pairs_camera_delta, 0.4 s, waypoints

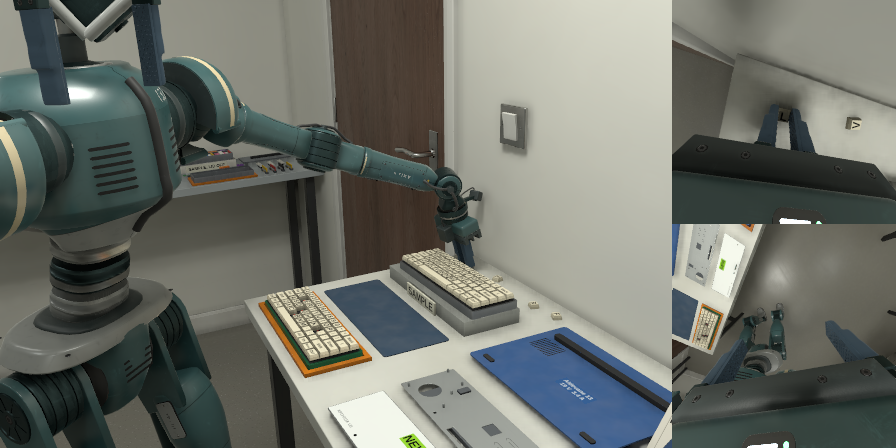R -201 -127 563, 6 95 32, -41 32 -86, 110. L 309 88 1509, 30 86 42, 44 26 -86, 17. Base. Camera 599, -6 -95 -32

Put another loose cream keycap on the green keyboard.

R: position x=+0 y=+0 z=+0 | L: position x=-5 y=-23 z=-11 grip=-7 | base forward=+0 left=+0 turn_left=+0.0
